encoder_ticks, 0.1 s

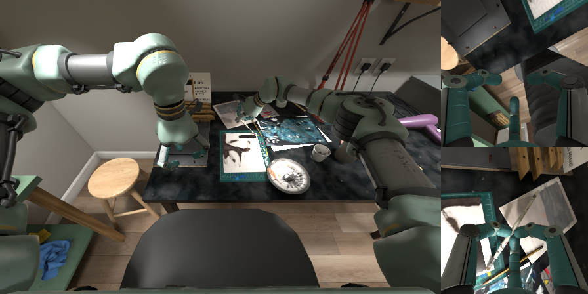R joints 89 22 -100 57 -87 55 -132, 724 -96 815, 36 44 -82, 81 -58 5, 4, tips 0 -14 132, 7 4 132, -7 5 132. L joints 105 30 -86 123 -110 113 -35, 378 97 940, 0 0 -100, -1 -100 0, 46, tips 0 31 133, 27 -15 133, -27 -15 132. Torso joints 244. Base. Head 0 47. Camera 106 -1 1279, 68 -1 -74, -1 -100 0
3058,2302,906,2693,1057,2673,551,4,0,-14,132,7,4,132,-7,5,132,3244,2394,1067,3442,794,3335,1653,46,0,31,133,27,-15,133,-27,-15,132,244,0,0,2048,2043,2585

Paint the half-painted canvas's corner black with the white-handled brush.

3059,2267,903,2677,1049,2669,576,0,0,-11,131,3,2,129,-3,2,129,3244,2395,1066,3442,794,3335,1653,46,0,31,133,26,-15,133,-26,-15,133,244,0,0,2048,2043,2585
